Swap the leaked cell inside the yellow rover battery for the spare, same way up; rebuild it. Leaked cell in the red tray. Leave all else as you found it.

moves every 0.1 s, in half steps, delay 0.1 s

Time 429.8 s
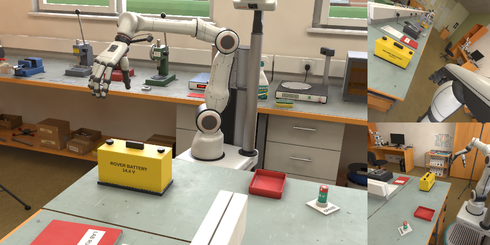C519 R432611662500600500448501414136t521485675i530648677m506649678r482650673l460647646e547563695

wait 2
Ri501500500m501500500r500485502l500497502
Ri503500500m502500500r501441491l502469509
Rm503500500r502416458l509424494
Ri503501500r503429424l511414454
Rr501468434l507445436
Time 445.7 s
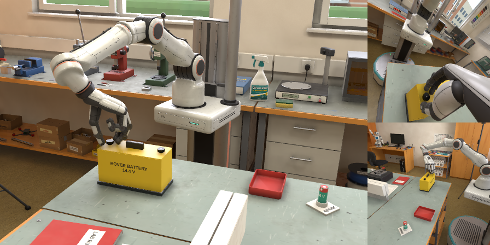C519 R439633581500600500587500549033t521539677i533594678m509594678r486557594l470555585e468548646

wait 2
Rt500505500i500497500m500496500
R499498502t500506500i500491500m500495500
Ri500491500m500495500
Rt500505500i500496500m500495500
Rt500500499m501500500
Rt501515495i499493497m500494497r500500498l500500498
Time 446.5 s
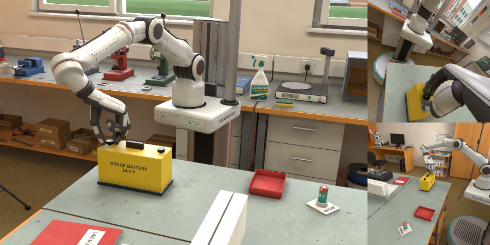C519 R439633581500600500587500549020t521545677i534587678m509587678r486557594l470555585e468548646

Rt503529489i498486495m499488494r500500496l501500496
R499498502500498500500t504538485i497481493m499483492r500500496
R501496503500492500500t504531489i497484495m499488495r500500496l501501496
R501496503500484500500m500487495r500500496l501501496
R501498503500476500500t504531488i497483494m500487494r500501496
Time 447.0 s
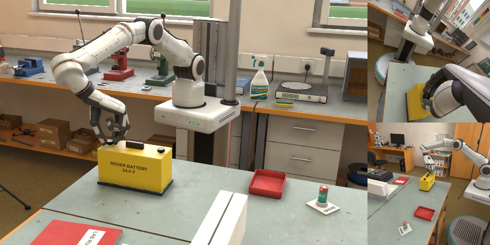C519 R438633581500600500584500554015t521549676i533586678m508584677r486557588l470556579e468549645

R501498503500468500500t504532487i497482493m500487494r500501496l500501497
R501498503502458501500r500501496l500501497
R501498503501450503500t501525491i498485495m499491496r499501496l500501497
R502498504501438503500t499520493i498487496m500494497r499501496l500501497
R502498504502426501500t499521492i498486495m500493496
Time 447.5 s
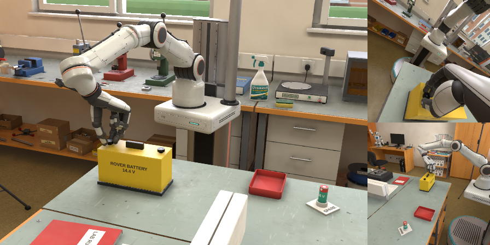C519 R439633581500600499553501585013t524550676i534585678m508583676r486558582l470558574e473550641

R502498504502412501500t498517494i498489496m500495497r500502498l500501498
R502498504501400503500t498520493i498488496m500494497l500501499
R502498504501396503500t498524491i497486495m500492496r500502499
R501498503501396503500t498528489i497485495m500491496r499502499
R501498503501396503500
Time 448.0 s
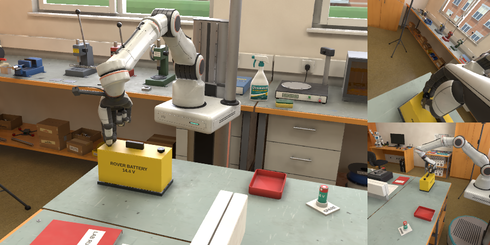C519 R439633581501600500464501593013t524549675i534585677m508583676r486560579l469559572e487536645

R501498505501398503500
R501498505499398502500
R500498504499402502500
R500498504499402502500
R500498504497402501500t498526490
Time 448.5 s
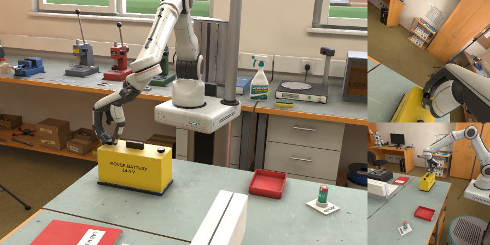C519 R439633581500600502403500522013t523550675i534585677m508583676r485561579l469559572e496518665

R500498504496406500500
R500498504496408500500
R500498504497424501500t498525491i497486495m500492496
R500498504497446501500t499521493i498488496m500493497
R498498503496472500500t500509498i499495499m500497499
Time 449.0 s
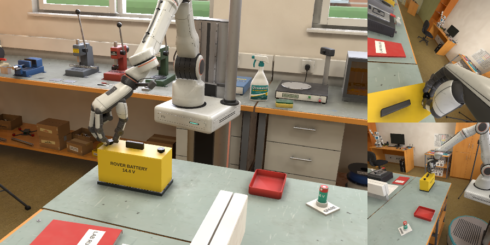C519 R439633582499600502415500448013t521550675i534585677m508584676r485561579l469559572e497510682

R499498502497492498500t501499500i500500499m500499500
R499498502t501499500i500501500m500501500
Rt500498500i500501500m500501500
Rt500498500i500502500m500502500
Rt500495500i499504500m500504500r500500501l500500501
Rt499494500i499506500m501507500r500499502l500499502
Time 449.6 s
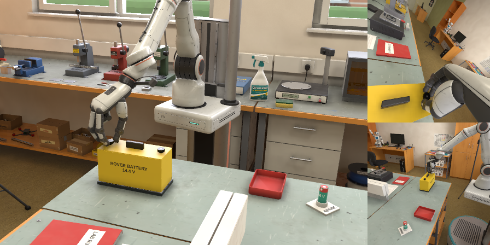C519 R439633582500600500417500445019t522546676i534588678m508587677r485561579l469559572e497510683

Rm501507501r500497509l501497507
Rt499497501m501503501r500498506l501498505
Rr501496506l501498507
Rr500499507l501499506
Rt500499500
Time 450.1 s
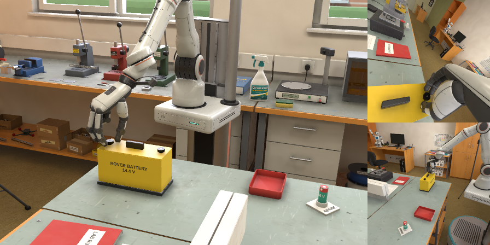C519 R439633582500600500416500445031t521541677i533593678m509593678r486557588l469556580e497510683

hold
Rl501500501
Rt500499500r500500501
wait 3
R501502503t500499500
R501506503
R499498502
Rt500498501
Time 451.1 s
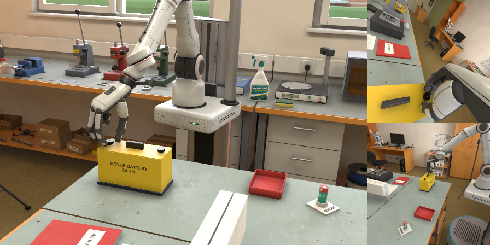C519 R439633582500600500416500445032t521540676i533593678m509593678r486557594l470556585e497510683

Rt500499501
R501498503
hold
Rt501500500
R501500503500502500500
R502498501500516500500
R502498501500536500500
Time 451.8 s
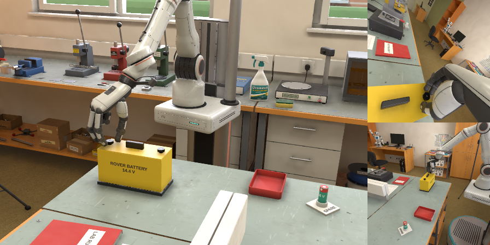C519 R439633582500600500414500449032t522540677i533593678m509593678r486557594l470556585e497510682

R501498498500562500500
R501496498500584500500t499500499
R501496498502596501500
R501498498503596499500t499500500
R501500498503596499500
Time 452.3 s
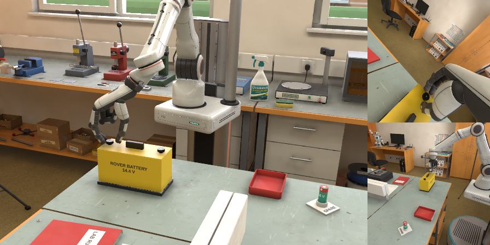C519 R439632581500600499403500523032t521540676i533593678m509593678r486557594l470556585e497517667

R500500500503598499500
R498500499503600499500
R497502501502602497500
R497502501502604497500
R496502502501608498500
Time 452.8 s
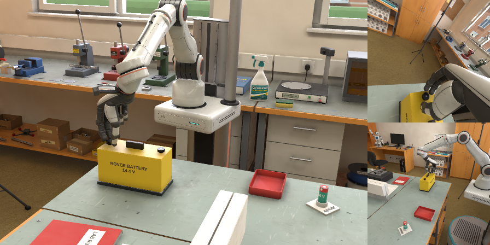C519 R439632581499600500463500593032t521540677i533593678m509593678r486557594l470556585e488536646

R496502502499610497500
R496502502499608497500
R496502502499606497500
R496502502498596496500
R495500504498588496500
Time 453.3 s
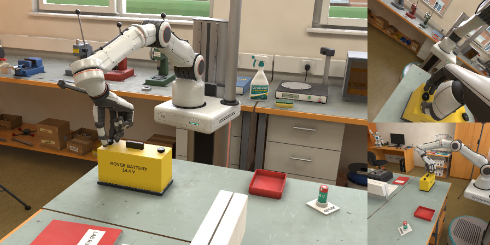C519 R439633581499600501558500581032t521540677i533593678m509593678r486557594l470556585e473551640

R497500505498572496500
R498500503497554498500
R498500503497532498500t501500500
hold
R499498502
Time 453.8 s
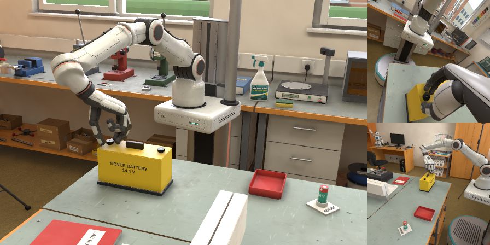C519 R439633581500600501587500550032t521540677i533593678m509593678r486557594l470556585e468549645

Rt501500500
Rt501502500i500499500m500499500
Rt500505500i500496500m500496500
Rm500496500
Rt500505500i500496500m500496500
Rt500504500i500496500m500496500
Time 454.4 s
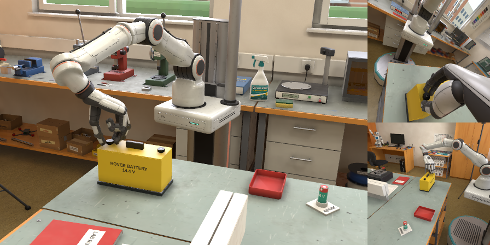C519 R438633581500600500586500550023t521545677i533589678m509589678r486557594l470556585e467549645

Rt500500499i500499500m500501500
Rt500507498i500497499m500497499r500500499l500500499
Rt501517495i499492498m500493497r500500496l500500496
Rt503527491i498487496m499487495l501500496
R501498503500486500500t503524491m499490495r500500496l501501496
R502498504500466500500t503522492m500490496r500500496l501501496
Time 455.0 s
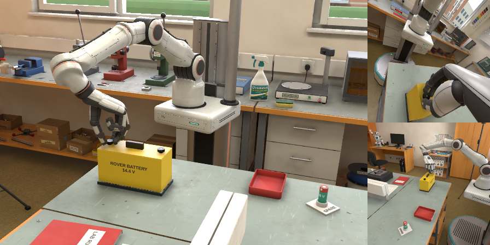C519 R438633581500600500584500554014t521550675i534586678m508585677r486557590l470556581e468549644

R503498502500442500500t503523492i498488496m500490496r500501496
R503498502499422502500t502525491i498488496m500490496r500501496l501501497
R503498502501408503500t501526491i498487496m500489496r500501496l500501497
R503498502502398504500t500524492i498488496m500490496r500501496l500501497
R502498504502392504500t500522492i498489496m500492496r500501496l500501497
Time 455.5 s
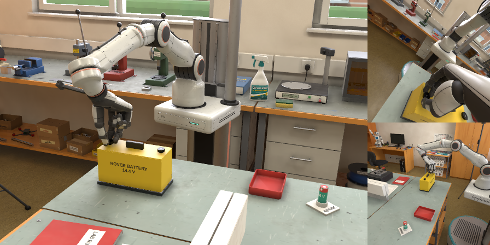C519 R439633581501600499525501597013t523550676i534586678m508584677r486558583l470558575e478548640

R502498504502388504500t499518494i498490497m500493497l500501497
R502498504501390503500t499515495i498493498m500494498r499502498l500501498
R502498504501394503500t498514496m500495498l500501499
R502498504501394503500t498512496i498494498m500496498r499502499
R502498504501398503500t498511496i499494498r500502499
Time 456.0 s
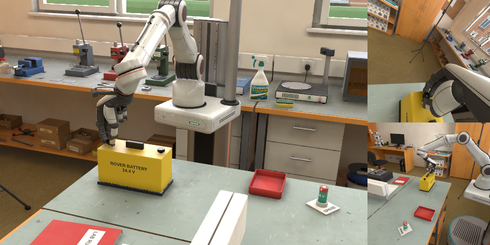C519 R439633581501600500430501571014t522550676i534586678m508585677r486560580l469559572e492528653

R501498505499400502500t499510497m500496499
R501498505499402502500t499512496
R501498505497406501500t500518494i498492497m500493497
R501498505497406501500
R501498505497404501500t500517495
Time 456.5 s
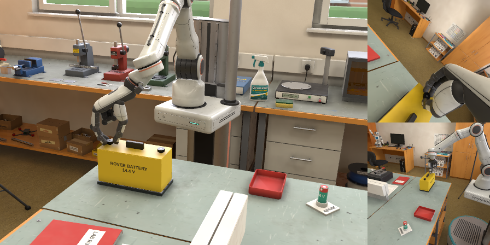C519 R439633582501600502401501487014t522550676i533586677m508584677r486561580l469560572e497513674

R501496503496422502500t500519494i499491497m500492497
R501496503496446500500t500517494m500493497
R501496503496484500500t500507498i499496499m500497499
R500496500497524501500t500499500i499500500m500500499
R500496500498560499500t500498500i499501500m500501500
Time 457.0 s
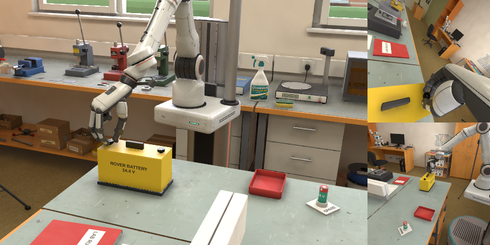C519 R439633582500600501411500455016t521549676i534587677m508586677r486561580l469560572e498510681

R500496500498586499500t500498500i500502500m500501500
R500496500500596500500t501498500i500502500m500501500
R501498498503598499500
R501500498503598499500m500501499
R500500500503598499500i500498500
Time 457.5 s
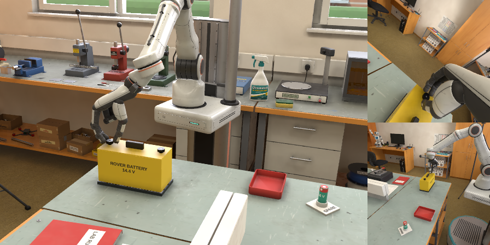C519 R439632581500600499408500538021t522546676i534590678m508588677r486561580l469560572e496519663

R499500502503600499500
R499502502504602498500t500498500i500499500m500501501r500500504l500500503
R499502502502606497500t499497500i500502500m501501501r500499506l501497507
R496502502501608498500m501501501r500498505l500498505
R496502502501610498500r500499503
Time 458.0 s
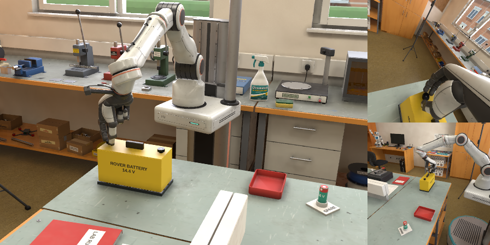C519 R439632581499600500481500598024t521544676i534590678m509589677r486560585l469557578e485539643

R498504503499610497500m500501500r500500503l500500502
R498504503498608496500t500499500r500500503
R498502503498600496500l501500502
R498500503498590496500t500499501r500497506l501498505
R500498504498574496500t500503501i500496501m500496501
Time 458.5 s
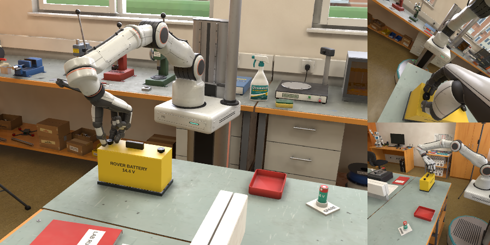C519 R439633581499600501569501572026t521543676i534590678m509590677r486559590l469557581e471551642

R500498504498556496500
R500500504499522497500t501505500i500496500m500495500
R501500503498482499500t502513497i499494498m500494498r500500499l501501499
R502500501498446499500t503527491i498487495m499487494r500500496l501501497
R502500501498424499500t503531488i498485494m499485492l501501496
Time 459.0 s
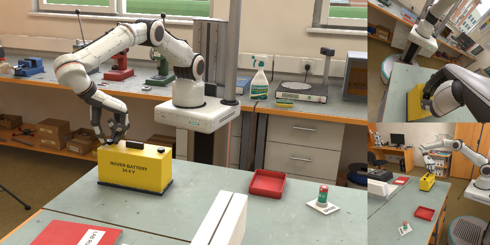C519 R439633581500600500572500569015t522548676i533585678m509586678r486557592l470556583e470550642

R502498501500410500500t501522492i498490496m499489495r500500496l501501496
R503498502502400501500t500514496i498493498m500492497r500500496l501501496
R503498502502392504500t500511497i499494499m500494498r500500496
R505498503502390504500r500501496l500501497
R505498503501390503500t500511497i499495499m500495498r500501496l500501497
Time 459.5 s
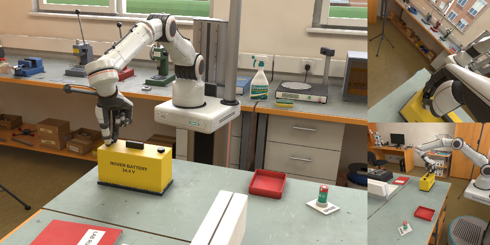C519 R439633581501600499486501599015t522549676i534584678m508585677r486557586l470557577e484541643

R503498502501392503500t499509498i499496499m500496499r500501496l500501497
R502498504501394503500t499506498i499498499m501498499r499501496l500501497
R504498505501398503500t499504498
R504498505499398502500t500503499i500499499m500498499r499502499
R502498504499402502500t500504499i500498499r500502501l501499501
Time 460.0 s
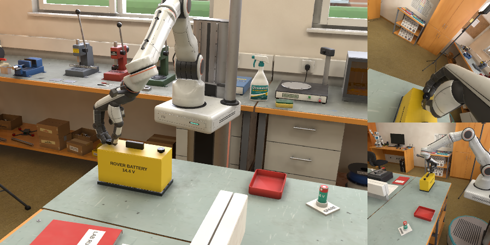C519 R439633581501600501409500542016t521548676i534585678m509586678r486558581l469559573e495521661

R502498504497404501500t500509498i499496499m500495498r500501502l501499502
R501498505497404501500t501516495i498492498m500492497r500501501
R503498507497404501500t501518495i498491498m500491497r500501499l500501499
R501498505497420501500t501515496i499493498m500493497r500501498
R501496505496442500500t501512496i499494498
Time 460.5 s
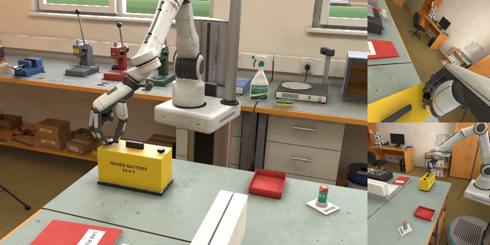C519 R439633582500600502409501458015t521549676i534585678m509586678r486560581l469559574e497511680

R501496503496480500500t500505499i499497499m500497499
R501496503497520501500t500499500i499500500m500499500r500500501l500499501
R502496501500556500500t500499500i500501500m500501500
R502498501500582500500t501498500i500502500m500501500
R500498500500594500500t501498499i500502499m500502499
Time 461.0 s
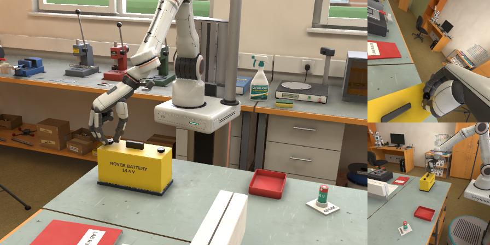C519 R439632582500600500402500482019t521547676i534587678m509588678r486560582l469558574e498512676

R500498500500598500500t500497499i500502499m500502499
R500498500503600499500t500498500
R500500500504600498500i500502500r500499502l501500501
R500502500504602498500t500498501i500501501l500500504
R499502502503602499500i500501501r500499503l500500505
